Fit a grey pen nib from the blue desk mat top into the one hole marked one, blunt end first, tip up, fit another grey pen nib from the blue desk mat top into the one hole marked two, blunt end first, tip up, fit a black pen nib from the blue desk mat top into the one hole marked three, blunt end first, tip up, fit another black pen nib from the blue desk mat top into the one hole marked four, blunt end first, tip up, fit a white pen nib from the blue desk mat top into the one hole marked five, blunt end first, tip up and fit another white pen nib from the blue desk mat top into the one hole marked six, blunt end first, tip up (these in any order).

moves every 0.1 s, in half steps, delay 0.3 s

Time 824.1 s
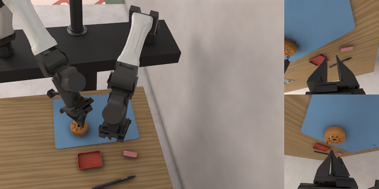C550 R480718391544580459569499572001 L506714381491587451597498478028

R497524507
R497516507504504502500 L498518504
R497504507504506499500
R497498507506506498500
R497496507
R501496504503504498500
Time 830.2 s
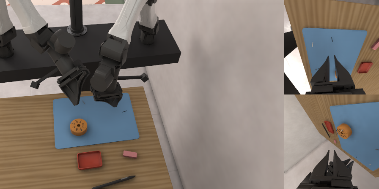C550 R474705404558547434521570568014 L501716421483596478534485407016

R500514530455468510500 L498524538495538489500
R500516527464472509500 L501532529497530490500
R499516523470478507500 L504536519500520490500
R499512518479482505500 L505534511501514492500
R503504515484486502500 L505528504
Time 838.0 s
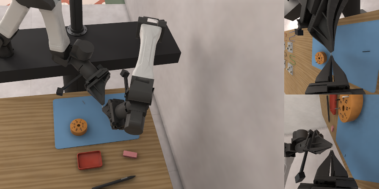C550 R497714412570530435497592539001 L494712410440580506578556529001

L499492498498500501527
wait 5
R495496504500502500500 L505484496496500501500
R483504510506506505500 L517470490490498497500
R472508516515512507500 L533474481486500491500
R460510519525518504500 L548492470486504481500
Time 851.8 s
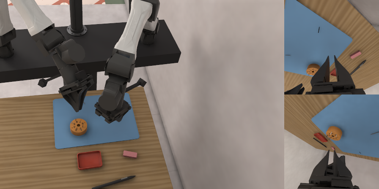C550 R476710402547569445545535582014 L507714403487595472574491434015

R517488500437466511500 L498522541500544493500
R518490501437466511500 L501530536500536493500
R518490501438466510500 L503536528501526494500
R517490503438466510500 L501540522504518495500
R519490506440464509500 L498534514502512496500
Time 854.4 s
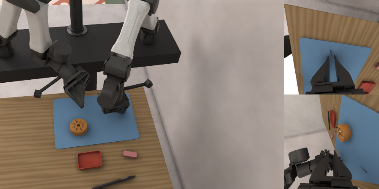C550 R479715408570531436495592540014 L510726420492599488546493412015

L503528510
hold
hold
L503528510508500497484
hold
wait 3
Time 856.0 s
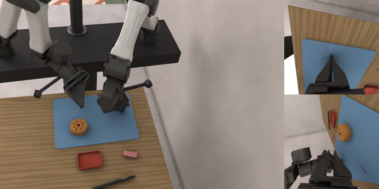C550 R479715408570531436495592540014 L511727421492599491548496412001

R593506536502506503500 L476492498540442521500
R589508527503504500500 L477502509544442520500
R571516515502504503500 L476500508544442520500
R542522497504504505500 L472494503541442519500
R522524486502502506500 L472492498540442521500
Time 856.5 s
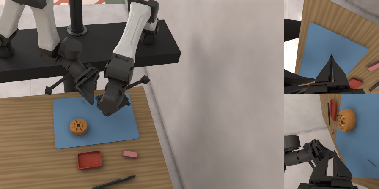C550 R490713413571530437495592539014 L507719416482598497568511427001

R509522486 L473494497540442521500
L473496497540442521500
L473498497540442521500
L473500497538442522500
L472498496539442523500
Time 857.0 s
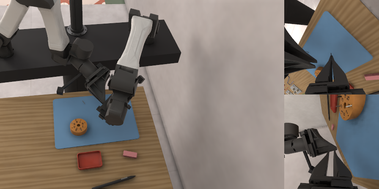C550 R498714413571530437496592539014 L503718412471596504582527450001

L469496491535442524500
L469498481532444526500
L468494474527444527500
L467474472521446529500
L470456472516448528500
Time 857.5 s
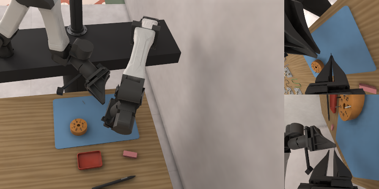C550 R498714413571531437496592539014 L500717409458590508589543483001

L472454478514452527500
L477460489514458522500
L480458497510466520500
L483456497505474516500
L486456501499480513500
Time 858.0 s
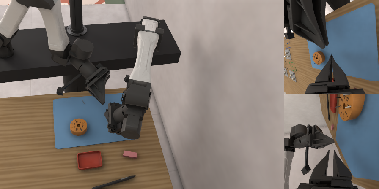C550 R498714413571531437496592539014 L496715407445584507584553513001

L486460501498488511500
hold
hold
hold
hold
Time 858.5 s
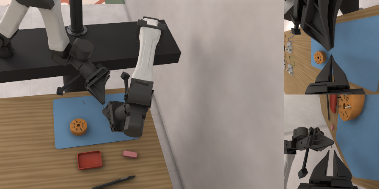C550 R498714413571530437496592539014 L495714409441580506578556527001

R503494493505506489500 L494478512505498506500
R503478493508510477500 L493482527513500508500
R503472493509514471500 L490480534519500509500
R504468492509514469500 L490478537519500509500
R503470490507514473500 L492478533517500507500
R503474493505510479500 L495482524
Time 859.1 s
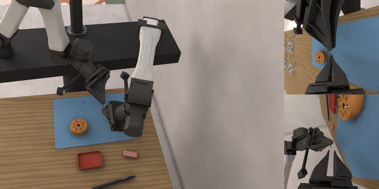C550 R498714413571530436498591541014 L494713409440579506577557528001

R504482495501504487500 L497488512505500504500
R506488498499500496500 L500492503501500502500
L499494498498500501500
hold
hold
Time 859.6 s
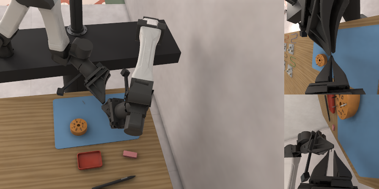C550 R498713413571526434507590544014 L493712412438578511577556531001

R504490499499500498486
hold
R504492499
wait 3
L499492498498500501527
hold
hold
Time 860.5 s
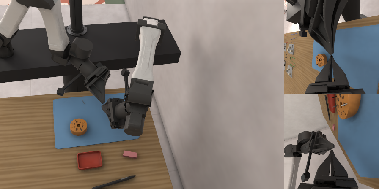C550 R498712413571526434507590544000 L493712412439578511577556531001

hold
hold
hold
R497498502503502500500 L506484495496498501500
R487506509508506504500 L519470491489498498500
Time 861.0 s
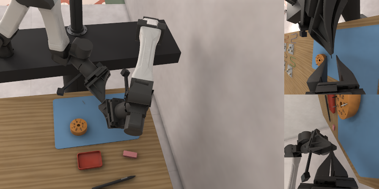C550 R498712413571526434507590544000 L493712412439578511577556531027

R475512513515512504500 L534474483487500492500
R462512513527520500500 L550498474487504482500
R460500507535524494500 L554510456480510472500
R466482495544528485500 L546510437471516464500
R469476485549530482500 L531524430466520460500
R467480482551530482500 L522540435468520459500
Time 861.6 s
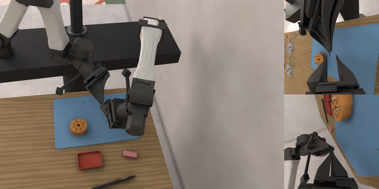C550 R496714413568531434507587548000 L496711411440580509578555530027

R467488475554532483500 L519532437465520459500
R467494475555532484500 L513506436459520461500
R465498479558532485500 L513488433455518461500
R463500480558530485500 L516478427449518460500
R461496481558530485500 L516476417443518460500
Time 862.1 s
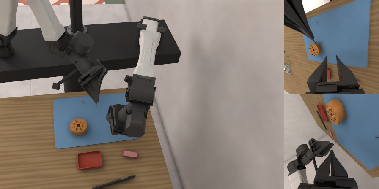C550 R491710410561540432524573564000 L500711398456589493589545511027

R463494483557530483500 L515472412438518459500
R465492483559532482500 L513466412435520458500
R467492485558532480500 L510462419435520458500
R467502485559532482500 L505458425437520461500
R464518484559532487500 L502460432443518465500
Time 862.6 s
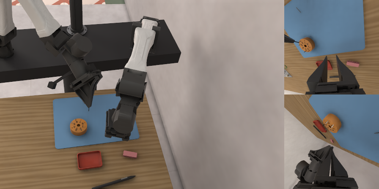C550 R484710405553555435542550576000 L502713389473594478596526495027

R463526483561532488500 L502468444453516472500
R466528477558532488500 L502474459464512477500
R470532472554530486500 L503478470473508483500
R474538472549528486500
R478542474541524488500 L504472485483504490500
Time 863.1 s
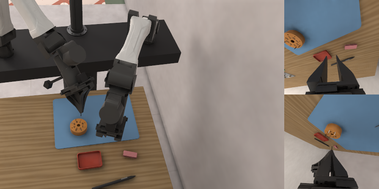C550 R478711399547568443559524577000 L502712382488590458598505481027

R488538474531518488500
R493540483522514489500
R488546501518508494500
R488544511514504499500
R492534513
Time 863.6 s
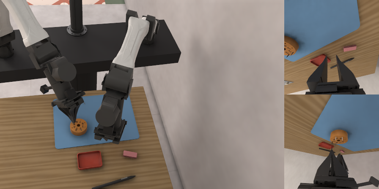C550 R473716392543576452572504570000 L503714380492588453598498479027

R492528513
R493526510507502500500
hold
R493516507506502501500
R491504509505500504500
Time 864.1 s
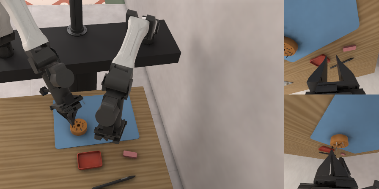C550 R471719393543578455573500569000 L503714380493588452598497479027

R495498506502500503500
R498492501500500500500
R503488498
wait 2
R500504500501500502500
R495518504502500503500
R494524505505500504500
R492530506506500505500
R492534506
R492538506507500507500
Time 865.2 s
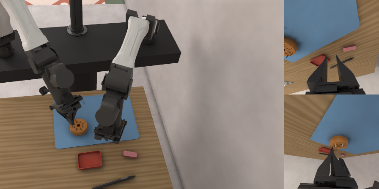C550 R471719393542579455573500569000 L503714380493588452598497479027

R492536506
R491538509507500507500
R490538510
hold
R495512506504500502500
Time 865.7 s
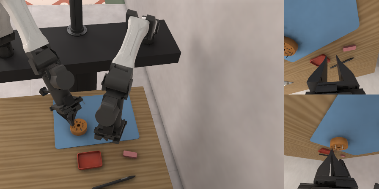C550 R471721393542579456573500569000 L503714380493588452598497479027

R497502502501500502500
R498498501
hold
hold
R498498501500500500518 L498466494490502500492
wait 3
L497464492
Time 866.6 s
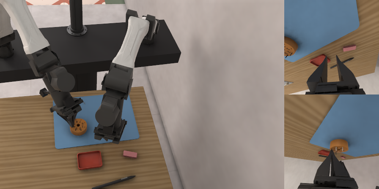C550 R471723393541580456573500569005 L503714380493588452598497479025

hold
R500496503502498499500 L495464496493500500500
R503482510502492496500 L489460513498490504500
R507462517503486493500 L480454534506476508500
R509430513501474484500 L463452559514462512500
R505398506500462473500 L450452581520452518500
R488398504503456466500 L436454596524446520500
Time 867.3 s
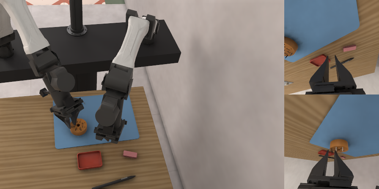C550 R471723393541580457573500569019 L503714380492588452598497479019

R468416504507452463500 L428464609526442523500
R462446503513450463500 L425476618530442525500
R470472507519446464500 L423488622533440525500
R479484515520444463500 L422496624533440525500
R491480519518442460500 L414498619532440526500
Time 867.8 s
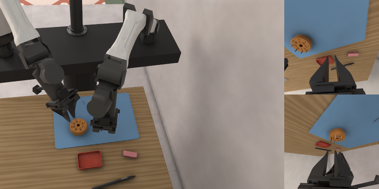C550 R470711393557574464562491578019 L494711390493591460600507499019

R502476513515442457500 L406498615530438530500
R508474511514444455500 L399500610528440532500
R514474512513446453500 L404504602524444530500
R518478514513446453500 L413510588520450528500
R522480516514450455500 L435520570515460521500
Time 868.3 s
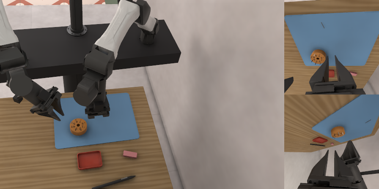C550 R464707391576563485539475589019 L481714410493597476594514530019

R528482514514452455500 L456528555513468515500
R537484513512456459500 L476536535511478509500
R544486513510460463500 L488540521509484506500
R543490511508466470500 L493530510505490504500
R539492509507474475500 L494524505
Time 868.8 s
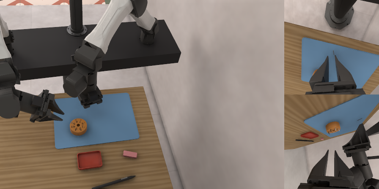C550 R466704391588547508511464593019 L470720427489599489584515552019

R530494508506480481500 L495520506504496502500
R524496510 L496518505
R519498509
hold
hold
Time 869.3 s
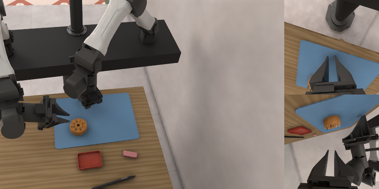C550 R472703390591531527486461591019 L469724430488599492580515558019

hold
L510522507505498494500
L520528510508498487500
L517534510509498489500
L513540511509500491500
L508544511510500493500
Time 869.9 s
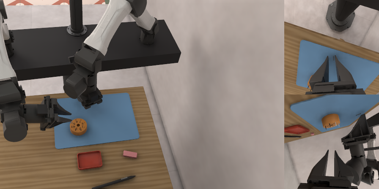C550 R473703391591529530483461590019 L469724430488599492580515558019

L505540511508500494500
L504534509
hold
hold
L507532510506500495480
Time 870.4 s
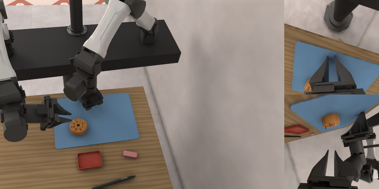C550 R473703391591529530483461590019 L470727432490599494580511559019

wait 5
L499494496496504501500
L493460480483510507500
L498440467471520511500
R511498502 L504426458462530515500
R519488499496500498500 L508414453454538521500
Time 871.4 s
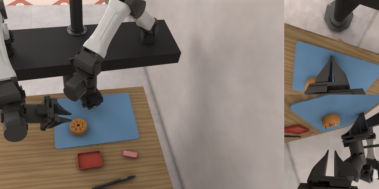C550 R473703391591529530483461590019 L470727431490599494580512558001

R529478499490504497500 L509414451450544524500
R539476513 L516426454449548525500
R545478532492504499500 L521442460449550522500
R543480545 L523452466450552519500
R542482544493502500500 L523456466449554518500
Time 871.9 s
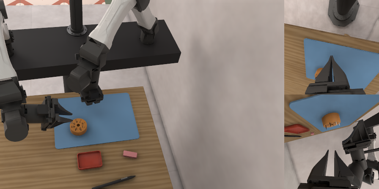C550 R475702391591529529483461591019 L471717426482596479586526543001

R534486537494502499500 L524452465447552519500
R527490527496502501500 L526450464447550519500
R519490519 L525452467450546516500
R513488511 L525456470455540516500
R509486506 L520464476462534513500
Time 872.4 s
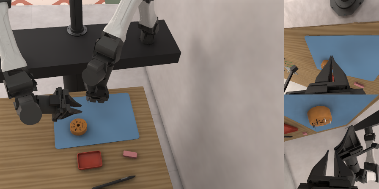C550 R481702400591529530482461590019 L477713423467588465591539514001

L514470482470526510500
L509476489476520508500
L504478492
L501478494
hold
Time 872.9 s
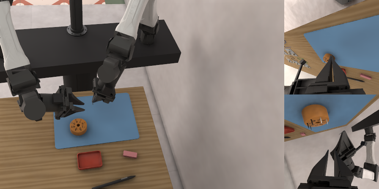C550 R482702401591529530483461590019 L483710419456579456589545491001

hold
L500478497485518503500
L502478499481532501500
L504476495473544500500
R504486505 L506474491470550500500
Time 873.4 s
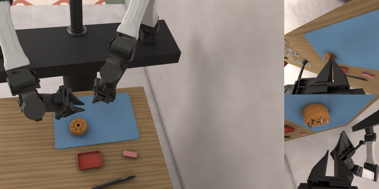C550 R482702401591529529483461591019 L483710419454577455588545486001

R511478509 L507480490469554498500
R522472516494502499500 L509490491473556497500
R530476528 L510496493475558496500
R533486538497500500500 L508498494476558498500
R529512540501500502500 L508498494478558496500
